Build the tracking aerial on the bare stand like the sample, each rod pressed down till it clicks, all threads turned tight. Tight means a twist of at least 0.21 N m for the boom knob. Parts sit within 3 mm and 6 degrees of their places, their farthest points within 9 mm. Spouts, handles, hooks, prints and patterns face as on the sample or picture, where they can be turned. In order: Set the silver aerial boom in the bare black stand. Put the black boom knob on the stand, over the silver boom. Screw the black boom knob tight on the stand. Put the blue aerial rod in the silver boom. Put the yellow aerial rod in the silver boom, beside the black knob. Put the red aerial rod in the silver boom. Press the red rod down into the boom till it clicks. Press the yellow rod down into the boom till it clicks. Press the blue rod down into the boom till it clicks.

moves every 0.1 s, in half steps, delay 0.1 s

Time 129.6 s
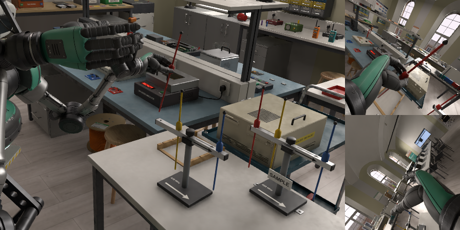C525 R473531420579484560559490420096t515488623i521606624m504606625r487607622l472604602e419617372 L500590565592533521517514402018t515469624i523437625m506436625r490457556l478459551e417646555

L474474453484494475500e517502463
L470514465489496487500e486520482
L479530479e477522494
L490518493
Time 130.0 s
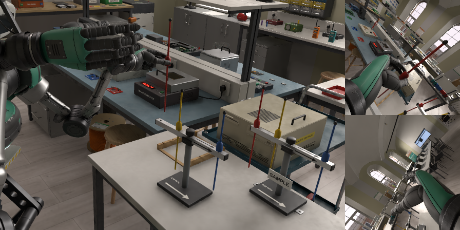C525 R473531420579484560559490420096t515488623i521606624m504606625r487607622l472604602e419617372 L495587556595521523523501403018t515469624i523437625m506436625r490457556l478459551e417649550

hold
hold
hold
L494512500
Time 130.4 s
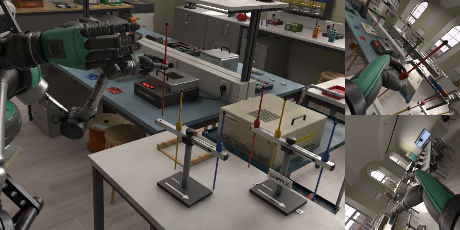C525 R473531420579484560559490420096t515488623i521606624m504606625r487607622l472604602e419617372 L494589555595521523523501403018t515469624i523437625m506436625r490457556l478459551e416649550

L490524499
L492518500
hold
L500500500
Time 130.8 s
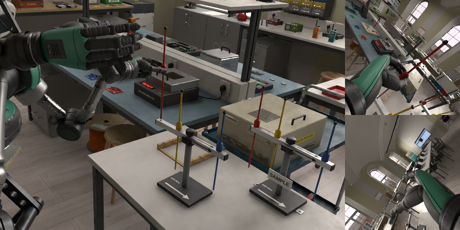C525 R473531420579484560559490420096t515488623i521606624m504606625r487607622l472604602e419617372 L493592555595521523523501403018t515469624i523437625m506436625r490457556l478459551e413651550

hold
hold
L500502500
L501506498
L501508498
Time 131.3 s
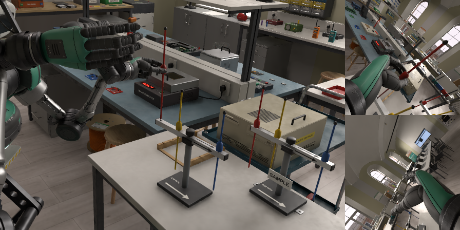C525 R473531420579484560559490420096t515488623i521606624m504606625r487607622l472604602e419617372 L493593555595521523523501403018t515469624i523437625m506436625r490457556l478459551e413652550

L500510500
L500512500
L500510500
L498510499
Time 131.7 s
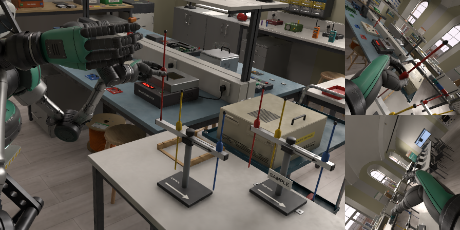C525 R473531420579484560559490420096t515488623i521606624m504606625r487607622l472604602e419617372 L493595555595521523523501403018t515469624i523437625m506436625r490457556l478459551e411653550

hold
L500502500
hold
L500500500
hold
L500520500
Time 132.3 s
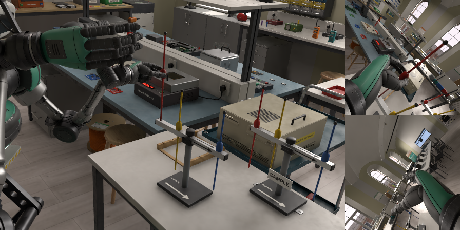C525 R473531420579484560559490420096t515488623i521606624m504606625r487607622l472604602e419617372 L493596555595521523523501403018t515469624i523437625m506436625r490457556l478459551e410653551

L500546500e466518511
L499564502e454522514
L499568502498500499500e449522511
L500570500e450520507
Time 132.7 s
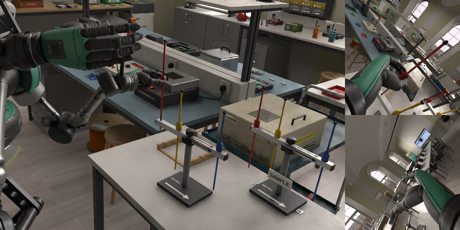C525 R473531420579484560559490420096t515488623i521606624m504606625r487607622l472604602e419617372 L493607555595521523523501403018t515469624i523437625m506436625r490457556l478459551e401657553

L498570499e452516507
L498572499499500502500e454514508
L499570502e459512505
L501570502e462510504
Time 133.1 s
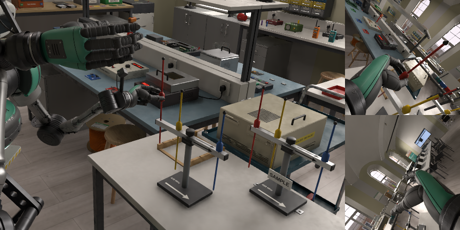C525 R473531420579484560559490420096t515488623i521606624m504606625r487607622l472604602e419617372 L493622555595522523523500403018t515469624i523437625m506436625r490457556l478459551e392660554

L500568500e464508502
L500558500498500499500e472506503
L500546500498500501500e479504502
L500526500
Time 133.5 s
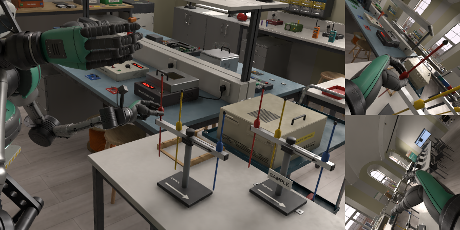C525 R473531420579484560559490420096t515488623i521606624m504606625r487607622l472604602e419617372 L494635556595521522523500403018t515469624i523437625m506436625r490457556l478459551e385662555

hold
hold
L498498499t502493498m499505498
Lt501494499i500502500m499504499
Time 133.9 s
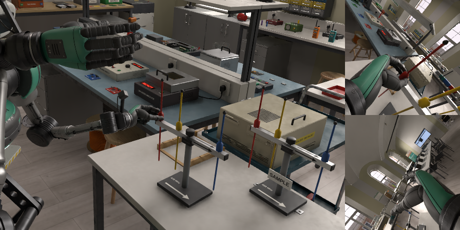C525 R473531420579484560559490420096t515488623i521606624m504606625r487607622l472604602e419617372 L494638556595522522523499403018t515469624i523436625m506436625r490457556l478459551e385662555

Lt500497500i500501500m500502500
L496498499t499500500i500500499m501500500
L494498498t500501500i500499500m501499500
L494496498t500502500i500498500m500498500
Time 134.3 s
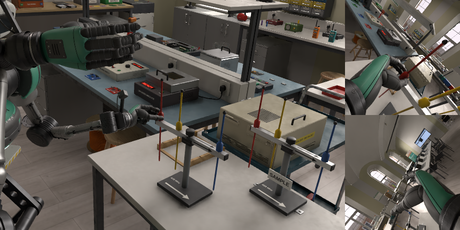C525 R473531420579484560559490420096t515488623i521606624m504606625r487607622l472604602e419617372 L493637556595522522523499403019t515470625i523436625m506435626r490457556l478459551e385662555

L480484490502502501500t500502499i500497500m500497499
L462468481504504501500t500505500i500496500m500495500
L459452470510508509500t500508500i500493500m500493500r500500503l501502503
L469440464518516516500r500501504l501502505e510492517
